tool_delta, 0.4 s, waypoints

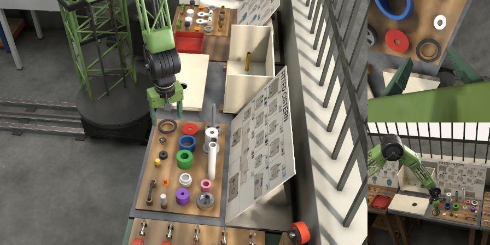R -78 963 972, 0 100 1, -92 0 -38, 82. Base. Camera 1819, -1 71 70, 100 2 0

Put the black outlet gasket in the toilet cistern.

R500500529500502501500 B500500500
